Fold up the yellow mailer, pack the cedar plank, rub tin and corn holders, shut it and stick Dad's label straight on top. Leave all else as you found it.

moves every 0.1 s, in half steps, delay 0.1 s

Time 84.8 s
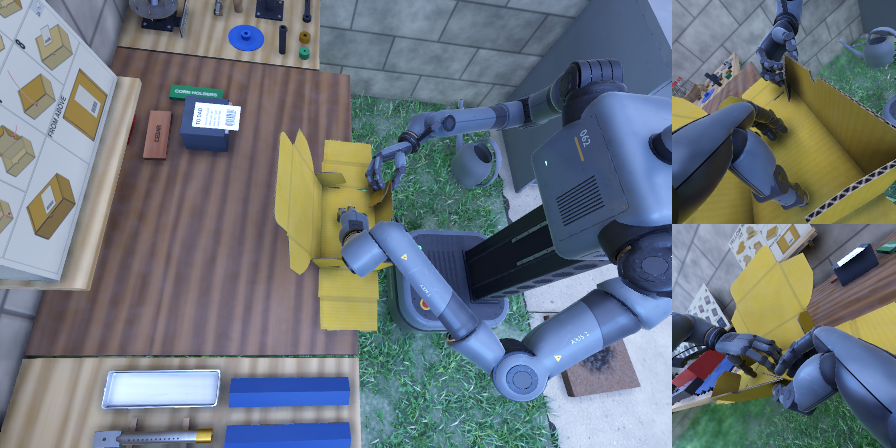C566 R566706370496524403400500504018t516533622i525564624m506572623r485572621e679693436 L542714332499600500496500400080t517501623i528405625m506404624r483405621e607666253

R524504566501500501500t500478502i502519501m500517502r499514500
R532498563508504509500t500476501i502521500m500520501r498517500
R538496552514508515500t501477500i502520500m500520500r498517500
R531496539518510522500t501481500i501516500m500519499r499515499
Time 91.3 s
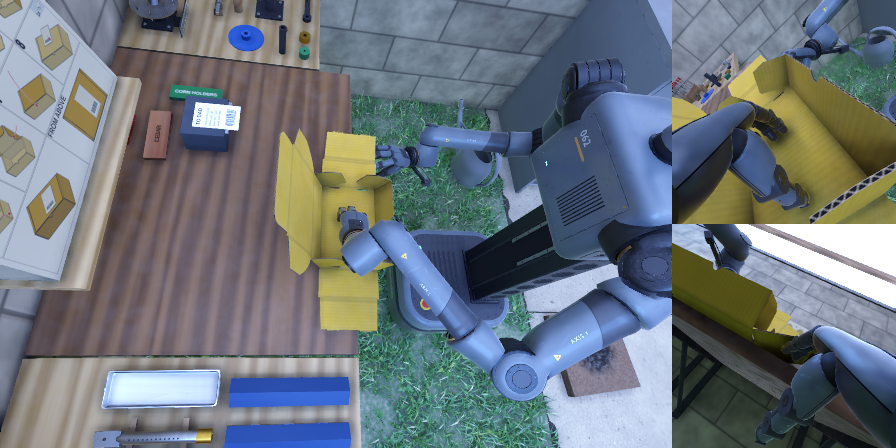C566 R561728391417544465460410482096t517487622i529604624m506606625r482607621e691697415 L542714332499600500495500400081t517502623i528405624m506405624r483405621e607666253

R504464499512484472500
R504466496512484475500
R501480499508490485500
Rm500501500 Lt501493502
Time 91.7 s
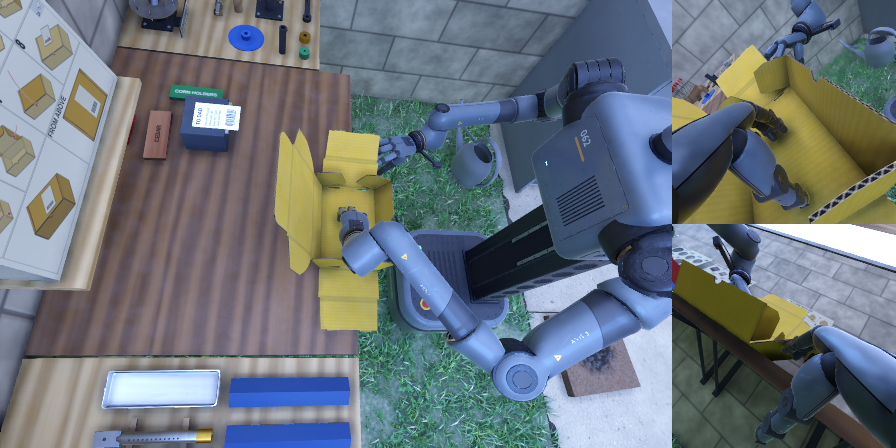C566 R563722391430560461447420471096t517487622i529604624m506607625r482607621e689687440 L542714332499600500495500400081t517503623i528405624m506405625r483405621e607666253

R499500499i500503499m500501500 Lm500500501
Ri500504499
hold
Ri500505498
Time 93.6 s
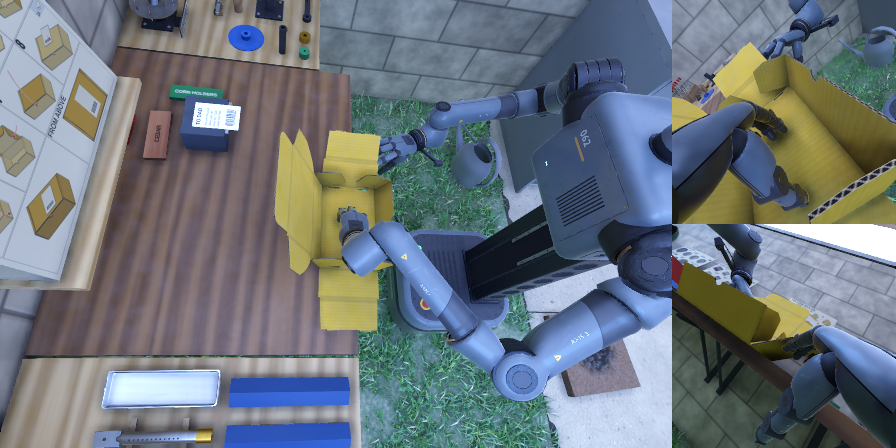C566 R563722391431561461447421471096t517487622i529607623m506607625r482607621e688685443 L542714332499600500495500400080t517502623i528405624m506404624r483405621e607666253

R499476490512494478500t500517501i498484501m500488500r501489500
R500474486513494476500t500511500i499489500m500488500r501489500
R500474486513494476500t500504500i500498500m500489500r501489500e380358597
R500476486515494478500t500502500i500497500m500495500r500496500e382362564
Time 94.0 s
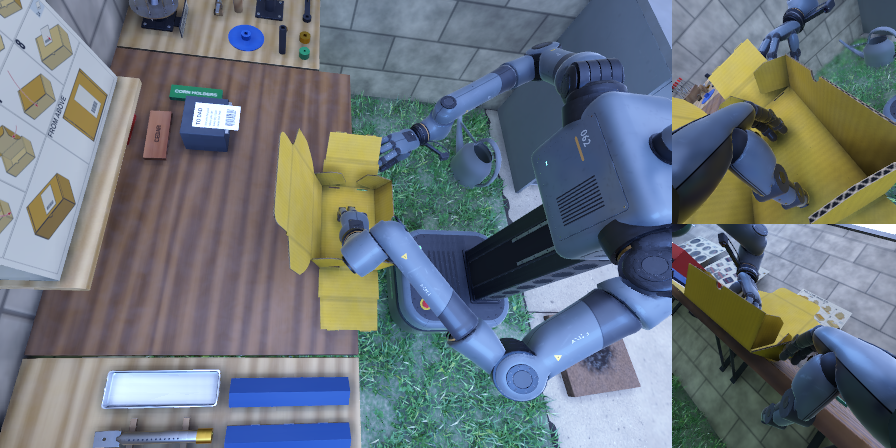C566 R564717389443574465436433462068t517506624i527588625m506593625r483593621e668660468 L542713332499600500495500400080t517502624i528405624m506405625r483405621e607666253

R498476486515496481500m500495500r500496500e404390533
R496476479512494483500t500505500i500500499m500501500r500498500e416410513 Lt502492501
R494474479509492486500t500509500i500499500m500500499e419412502
R487472493507486487500t499500500i500502500m500499500r500498500e434406497 Lm500501500
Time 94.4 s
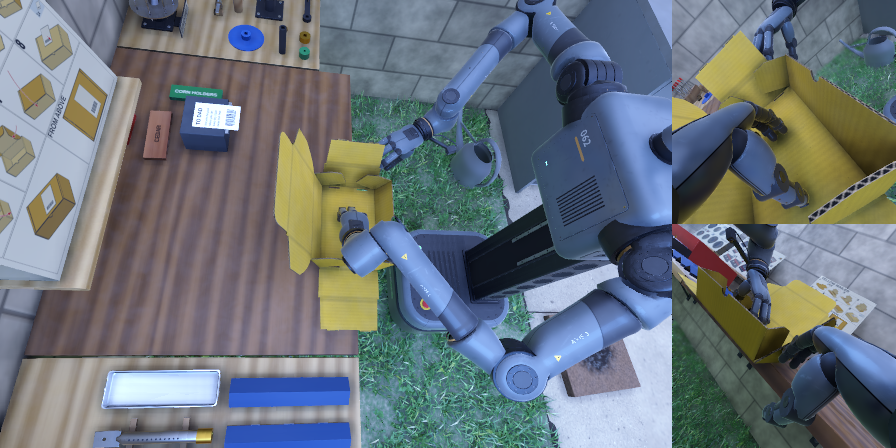C566 R565712385454584470430445454061t517509624i527585625m506588625r484587621e648638472 L542713332499600500495500400080t517502624i528405624m506405625r483405621e607666253

R481470507507476490500t500497500i500502500m500498500e454410492
R478466515507470493500e475428491
R474466516504468496500i500503499e487452493
R470470515500464497500e499486499
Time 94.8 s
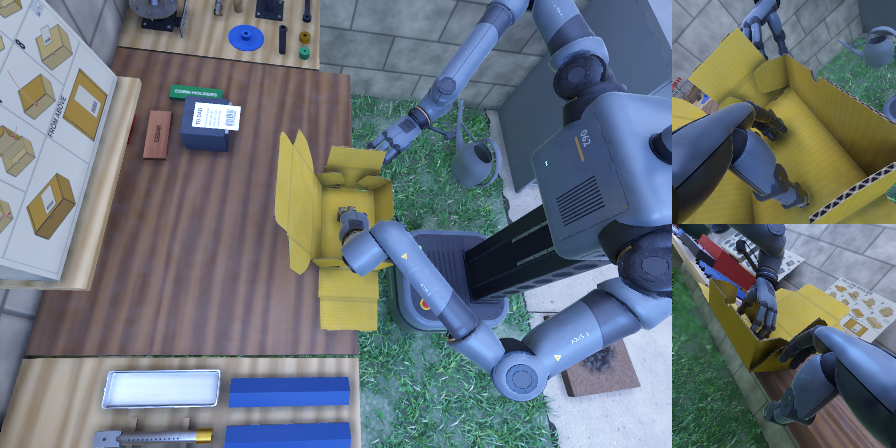C566 R562706387464588468435452442061t517509624i527585625m506587625r484586621e642624471 L542714332499600500495500400080t517502624i528405624m506405624r483405621e607666253

R470476512499462499500e503520503 Lt501491500
R470482512499464501500i500502500e501548504 Lm500501501
R470484509494464503500e496562504
R471486508490464504500e489572497
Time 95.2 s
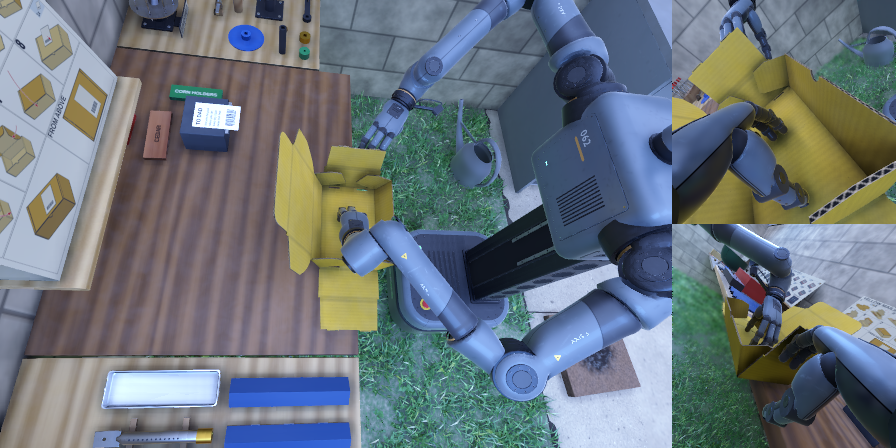C566 R556699390476588458455452425062t517508624i527586624m506586625r484586621e641631471 L542714332499600500495500400080t517502623i528405624m506404624r483405621e607666253

R470488506489466505500e482582490
R472494505487466504500e478590482
R473496503484466504500e471592472
R472498502484468504500i500500501e463588464 Lt502491501m500502501
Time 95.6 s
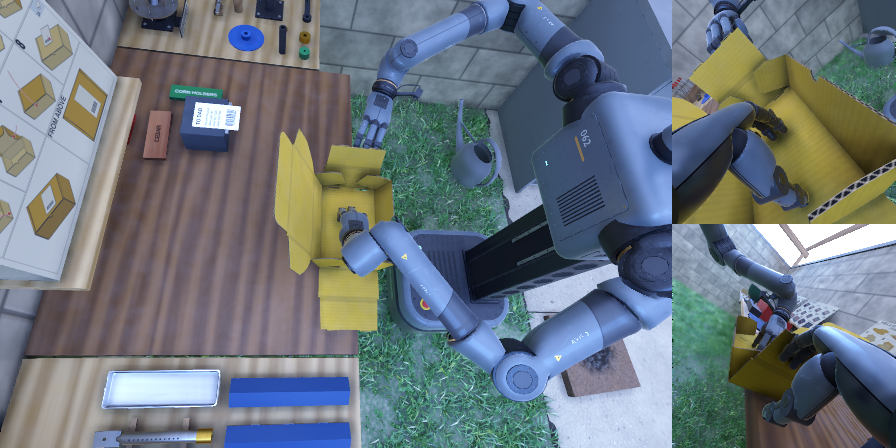C566 R551697391486582445478443421062t517508624i527587624m506586625r484586621e637650467 L542714332499600500495500400080t517502623i528405624m506404624r483405621e607666253

R472500499484468504500i500499500e453572456
R475502488483474502500
R478500468484484501500 Lt502491502
R482498454486492502500
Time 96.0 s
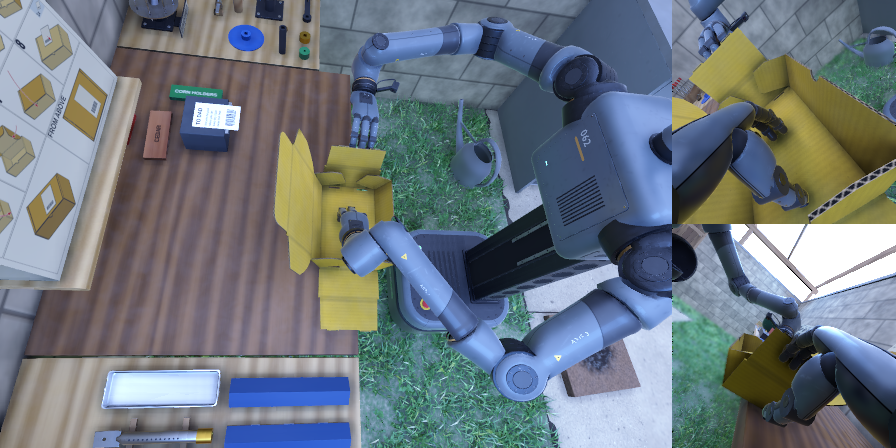C566 R546696389497574433496433426062t517508624i527586624m506586625r484586621e627662458 L542714332499600500495500400080t517502623i528405624m506404624r483405621e607666253

R486500447486498502500e485538470 Lm500502501
R490506446487502501500e497544470
R495512445489504502500e501536475 Lt501491501
R494514447496504504500
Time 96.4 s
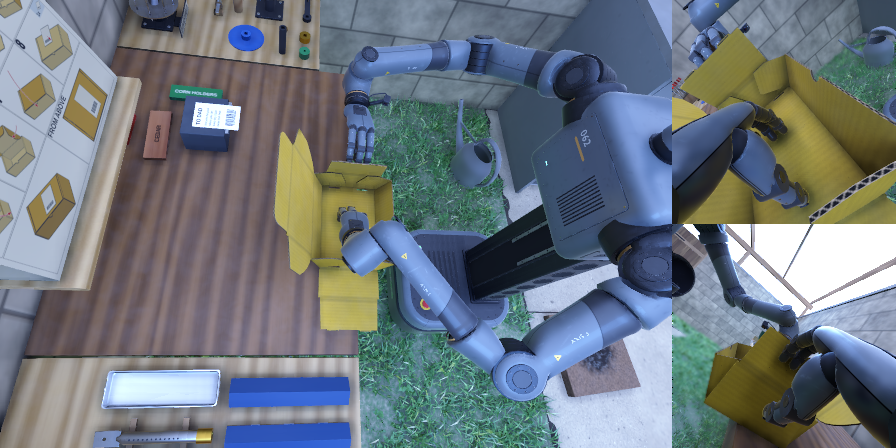C566 R544696377496566425499425434061t517508624i527585624m506586625r484586621e625670452 L542714332499600500495500400080t517502624i528405624m506405624r483405621e607666253

R497520453508504503500i500501501 Lm500502501
R498520460523504503500
R499516473532504502500
R498512483537504501500i500501500
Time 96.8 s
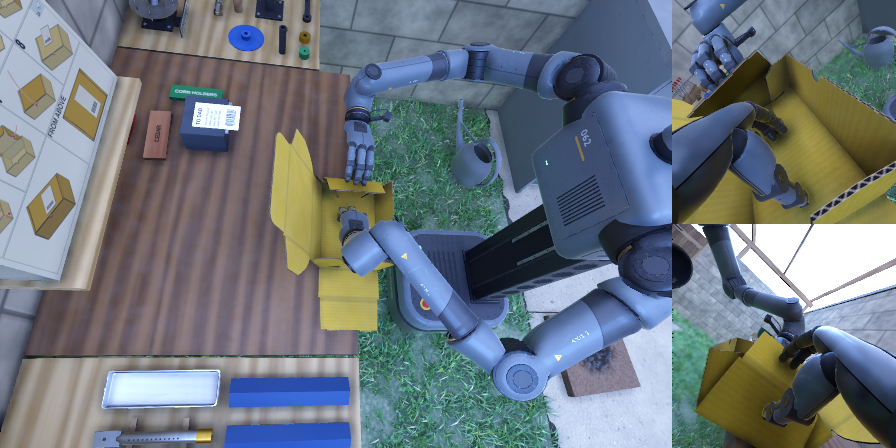C566 R544700368493573432499432427062t517508624i527586625m506586625r484586621e623668452 L542714332499600500495500400080t517502624i528405624m506405625r483405621e607666253

R499510487537504501500
R497508491530502502500
R497506497516500502500
R496504498506500500500
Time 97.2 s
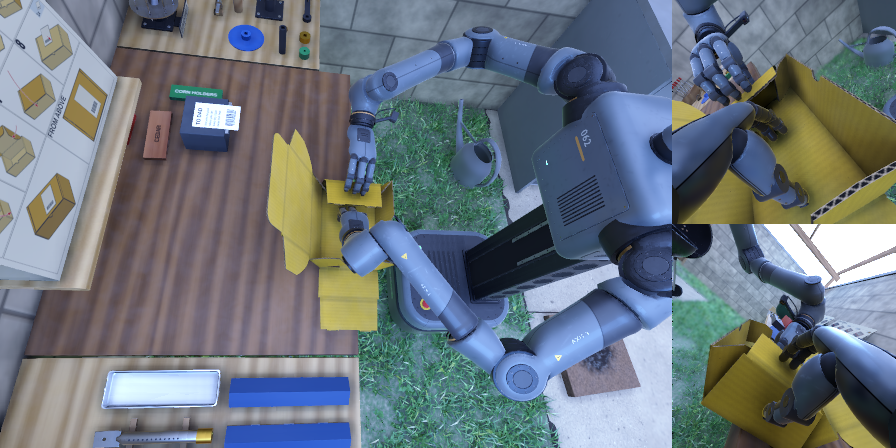C566 R544701367490587451498451413062t517508624i527587625m506586625r484586621e621662455 L542714332499600500495500400080t517501624i528405624m506405625r483405621e607666253

hold
R497504500
R497504503494500500500
R497500506482498498500i500499500e507518496 Lt501492501
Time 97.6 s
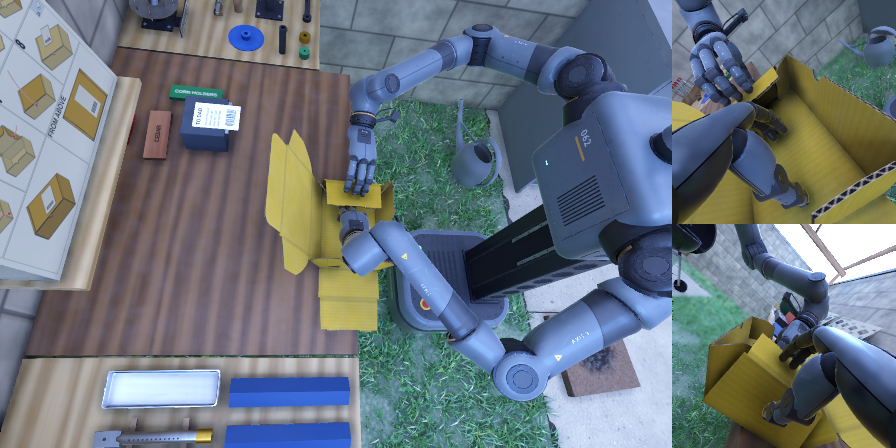C566 R544701367490587451498451413062t517508624i527587625m506586625r484586621e621662455 L542714332499600500495500400080t517501624i528405624m506405625r483405621e607666253

R495498510472498496500
R495496513468498498500i500498499 Lm500503501
R495496518468498498500
R496494528470498498500
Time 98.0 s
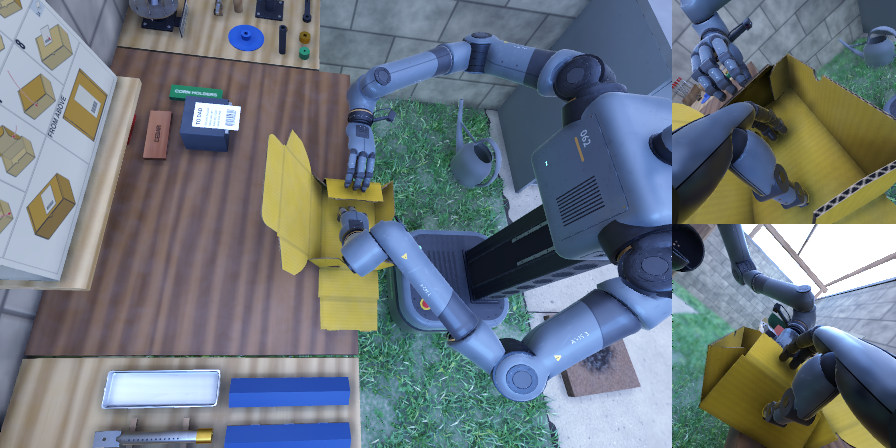C566 R544700368492575434499434425062t517508624i527586624m506586625r484586621e624669452 L542714332499600500495500400080t517502624i528405624m506405625r483405621e607666253

R496490539480496497500i500499500
R496488551496496496500e501486510
R497490558504496496500e501474518
R500498558504496496500i500499501e505480517 Lt501493501
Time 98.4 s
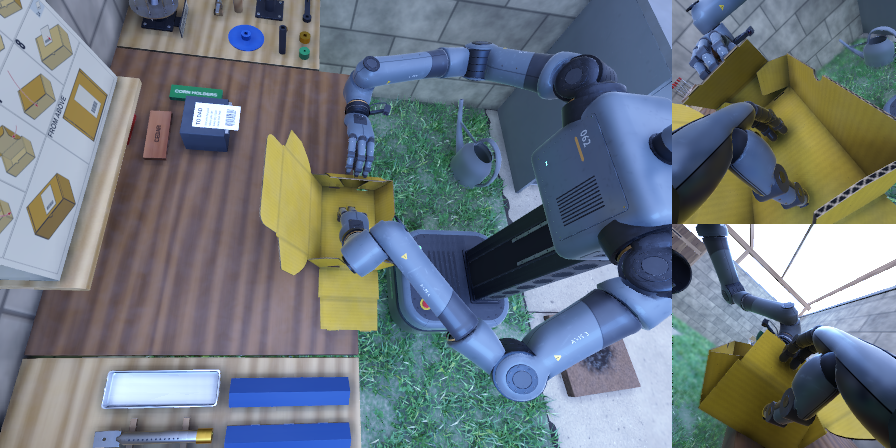C566 R544697378495568427499427432062t517508624i527585624m506586625r484586621e625668454 L542714332499600500495500400080t517502624i528405624m506405625r483405621e607666253

R503508558
R504516560
R507522560499498499500i500501500
R505522558
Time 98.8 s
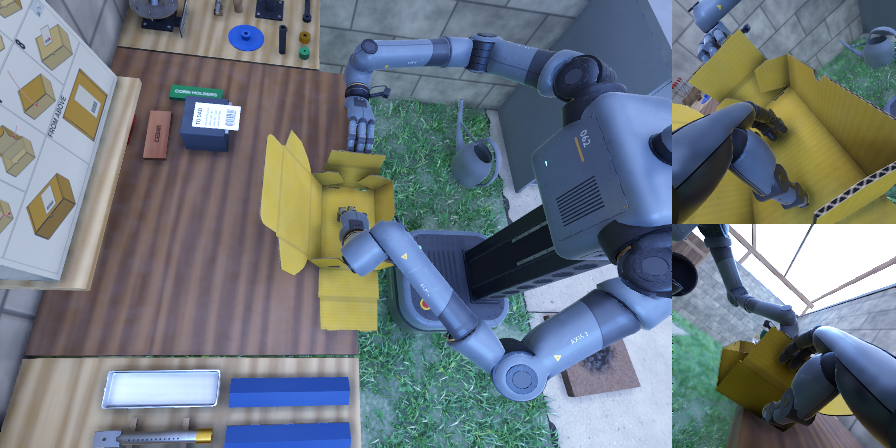C566 R546698391497569427499427431061t517508624i527585625m506586625r484586621e628667456 L542714332499600500495500400080t517502624i528405624m506405625r483405621e607666253

R504518545 Lt501493500
R501510521
R497504506
Lt501492501
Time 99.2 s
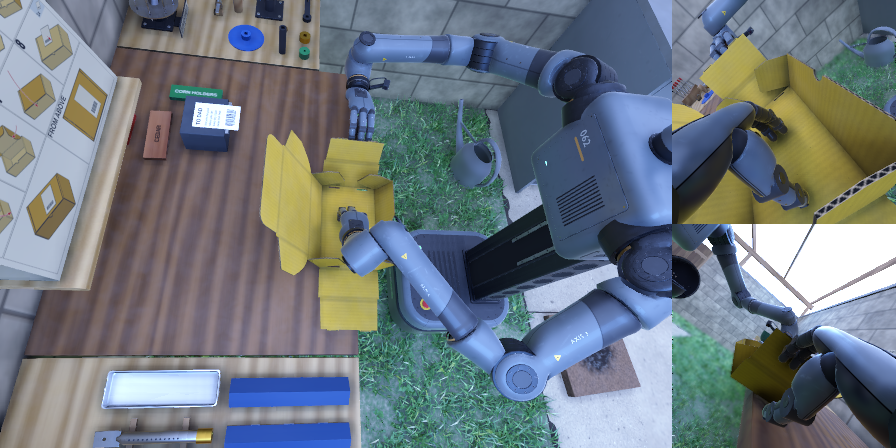C566 R547701399498568427499427432062t517508624i527586625m506586625r484586621e629667456 L542714332499600500495500400081t517502623i528405624m506405625r483405621e607666253

hold
L500502497t501495502i500497501m500498501r500496500
L499458496500498497500t501502501i501491500m500491500r499493500e495480489
L497414497504496499500t501512497i501487497m500483498r499486499e492466483
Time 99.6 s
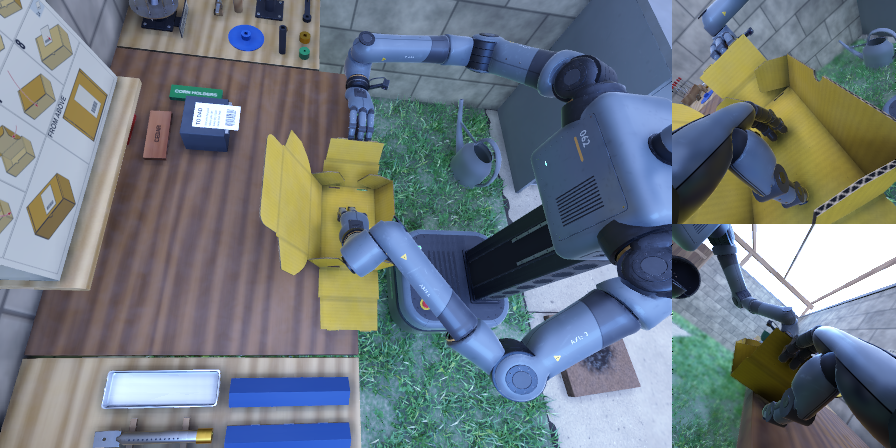C566 R546701399498568427499427432062t517508624i527586625m506586625r484586621e629668456 L542710332500600500496500400081t517499624i528401625m506403625r483402621e607665252

L497392497506496497500t500519494i502485494m500482495r498483495
L500408494510494493500t499524491i502484491m500482491r499485494
L499438487517488486500t499522489i502480487m500487490r499487492
L499464482523484481500t500520487i502481486m500483486r499487491
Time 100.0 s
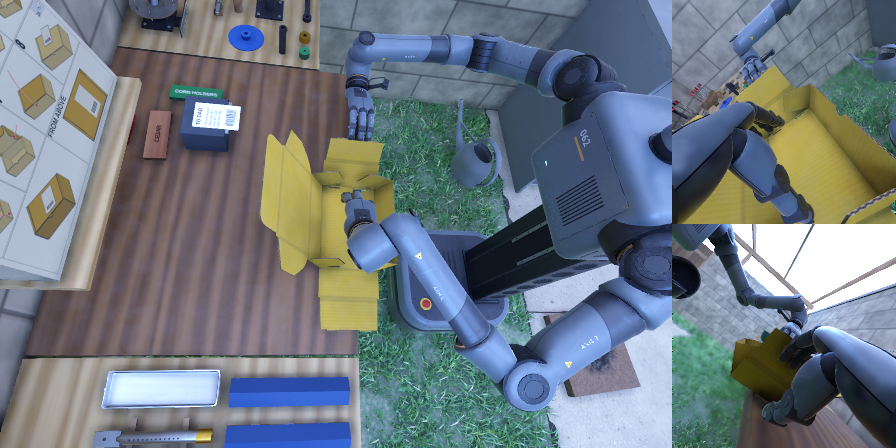C566 R547701399498568427499427432062t517508624i527586625m506586625r484586621e629667456 L542691331505600509502509400096t517525616i530383618m506381617r481383615e606659249

L499476479526482478500t500512491i501487489m500488490
R501500499 L501478480526482478500i501493493r499492493
L499480482526482478500t500504496r499494494
L501482483526482478500i500499498
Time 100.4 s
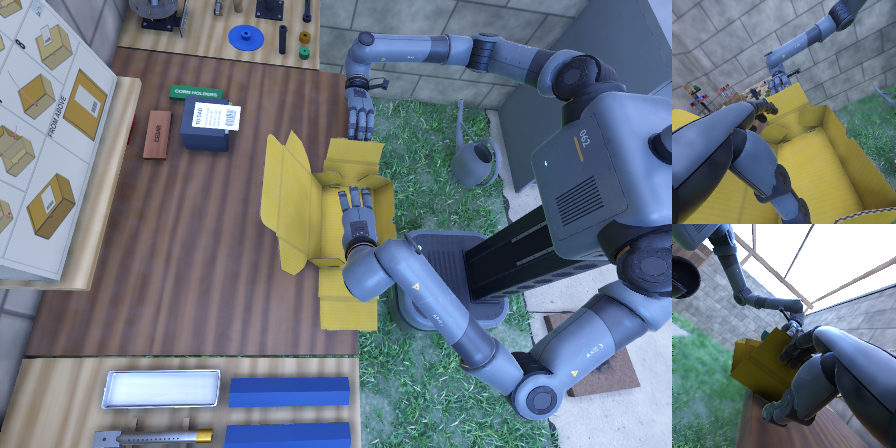C566 R547701399498568427499427432062t517508624i527586625m506586625r484586621e629667456 L542685327518594530519526405096t517536608i532371607m506369607r480372606e610662246

L501482480526482478500
L501484480526482481500
L502490482526482481500
L503494483526484478500
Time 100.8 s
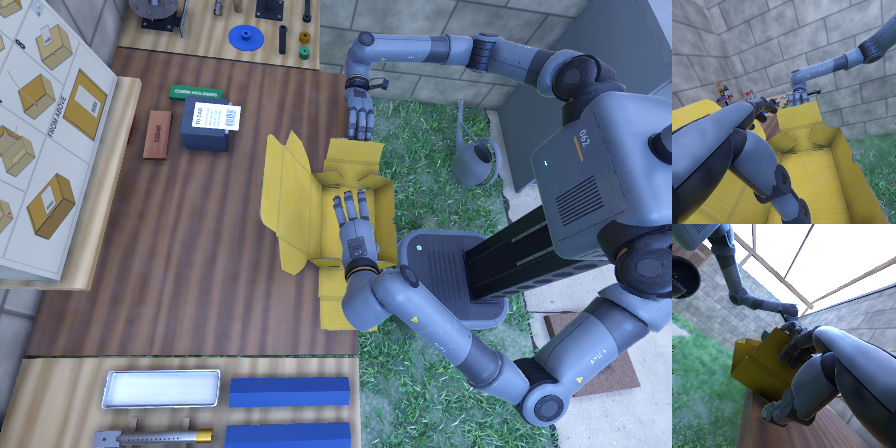C566 R547701399498568427499427432062t517508624i527586625m506586625r484586621e629667456 L543682324526582550536540416096t517537606i532370606m506369607r480370604e616667243

L502500484526484478500e527520491
L500506486526482478500e529522492
L502512484525482480500e531526495
L502514484526482481500
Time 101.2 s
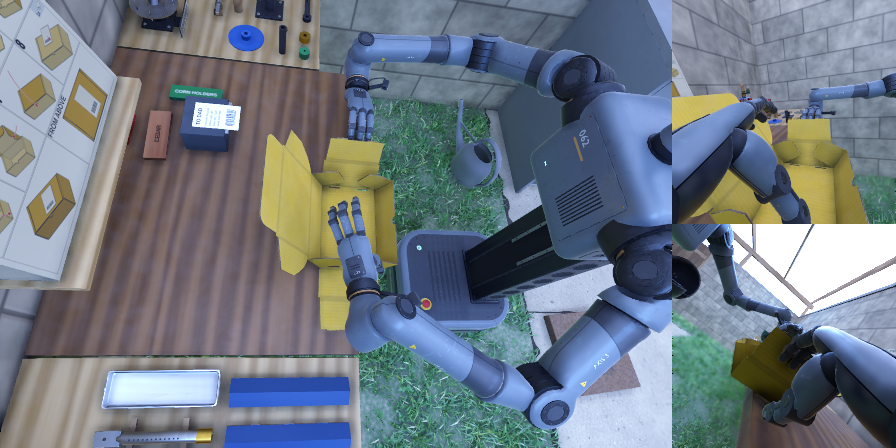C566 R547701399498568427499427432062t517508624i527586625m506586625r484586621e629667456 L543682322530566569554548431096t517537606i532370606m506369607r480369604e623672241

L503516486527482480500
L502516487526484478500
L502518487525484480500
L503518489525482480500
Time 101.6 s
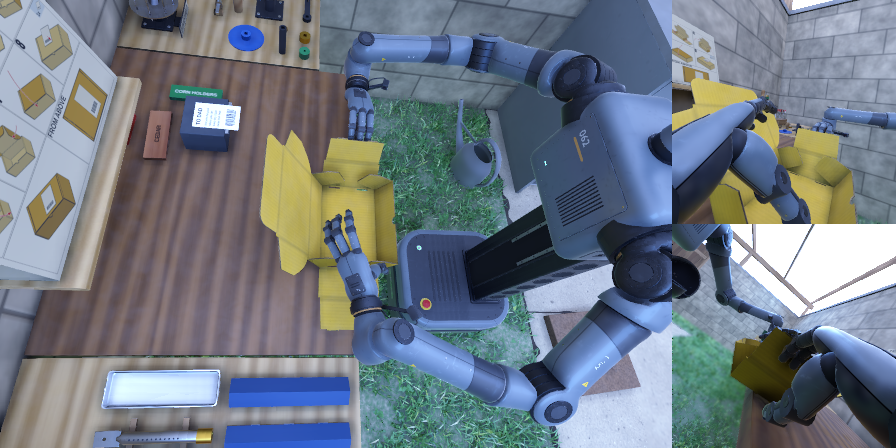C566 R547701399498568427499427432062t517508624i527586625m506586625r484586621e629667456 L543685319529546584570550449096t517537606i532370606m506369607r480369604e630678242

L505518487527482480500
L505518487527482480500
L505522487525482480500
L506530492522486482500
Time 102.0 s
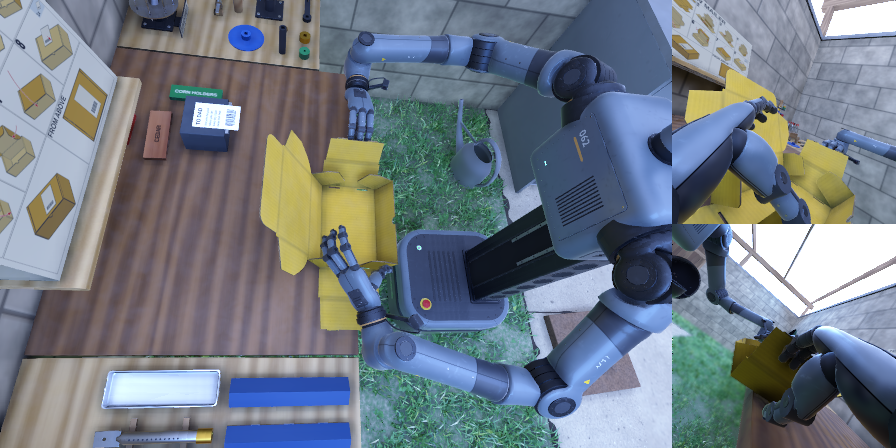C566 R547701399498569427499427432062t517508624i527586625m506586625r484586621e629667456 L544688317522524595583546469096t517537606i532370606m506369607r480369604e639685245

L503540494517490486500e521522516
L502544496512494492500e512516516
L501538499
L506528500
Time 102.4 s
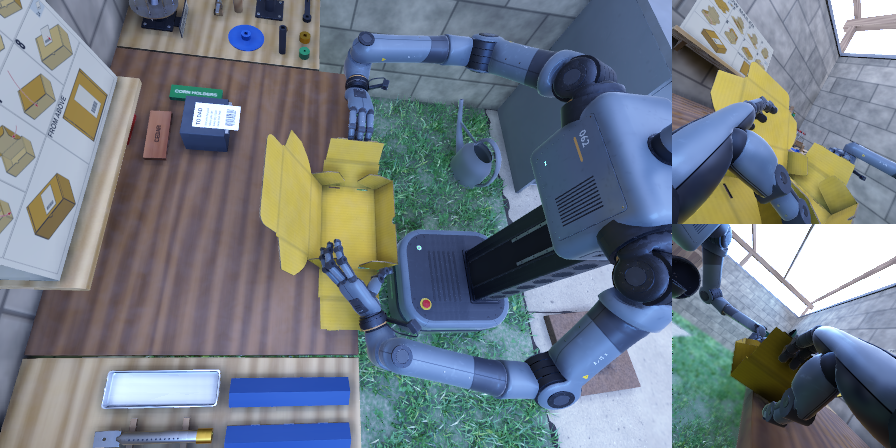C566 R547701399498569427499427431062t517508624i527586625m506586625r484586621e629667456 L544696316518514597588543478096t517537606i532370606m506369607r480369604e642689248

L514516500
L521508499
L523508498
L521510499r500500501
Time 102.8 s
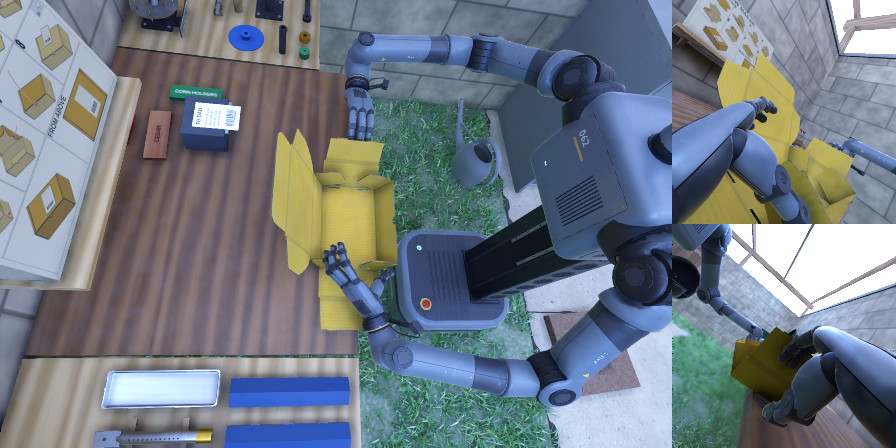C566 R547701399498568427499427432062t517508624i527586625m506586625r484586621e629667456 L548698316518514597588543478096t517537606i532370606m506369607r479369603e644690248

L521512499
L521516499500498497500
L520518501r500502502
L514518500
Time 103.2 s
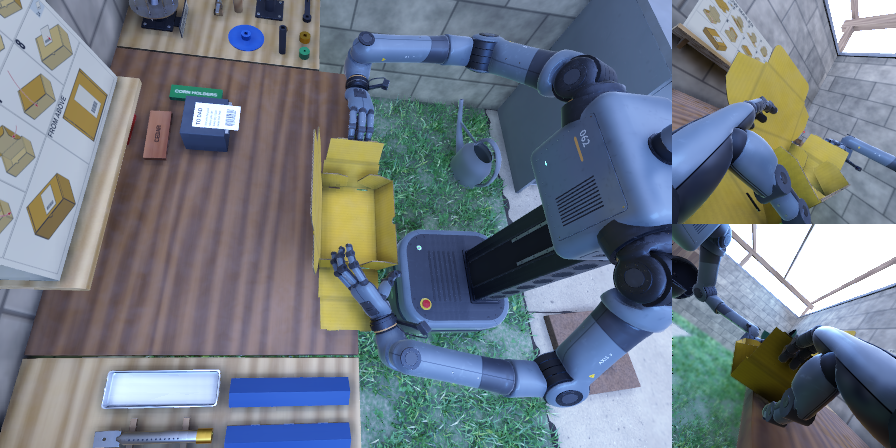C566 R547701399498568427499427432062t517508624i527586625m506586625r484586621e629667456 L553701316517514598587544478096t517537606i532370606m506369607r479368603e650691248

L504514499r500502502
Lr500502501
hold
hold
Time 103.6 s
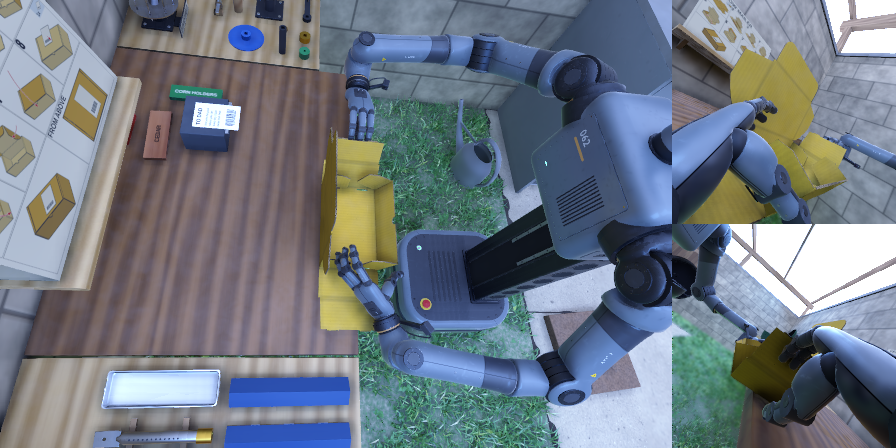C566 R547701399498568427499427432062t517508624i527586625m506586625r484586621e629667456 L554701316517514598587545478096t517537606i532370606m506369607r480370605e651691248

hold
L497508506500490494500r500500499
L495510513499480493500
L495508515499474493500
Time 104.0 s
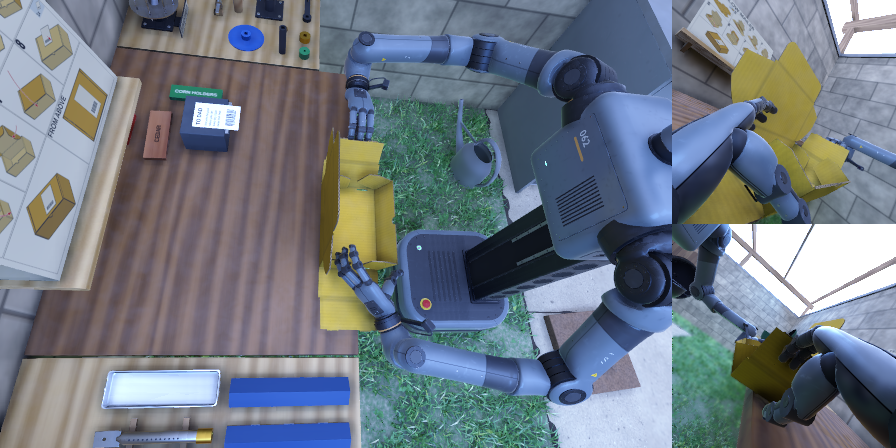C566 R547701399498568427499427432062t517508624i527586625m506586625r484586621e629667456 L554702318510515598588545484096t517537606i532370606m506369607r480370604e654692249

L497508514500476494500e534504501
L497510508502484493500r500499500
L496508501502494493500
hold
